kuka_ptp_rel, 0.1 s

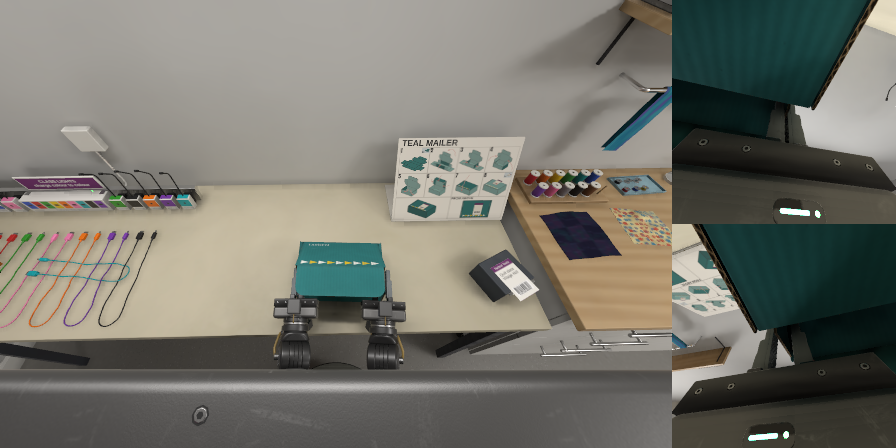R joints -8 8 -59 81 69 22 19, 411 -127 128, 98 -5 19, 5 100 3, 20. L joints -5 8 -64 79 69 20 20, 417 104 128, 98 0 19, 1 100 -3, 2. Torso joints 942. Base. Head 0 55. Camera 122 0 787, 57 0 -82, 0 -100 0

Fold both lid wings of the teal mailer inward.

R: PTP_REL {A1 -0.39, A2 0.10, A3 -0.17, A4 0.36, A5 0.20, A6 0.20, A7 -0.17}
L: GRIP(0.1)
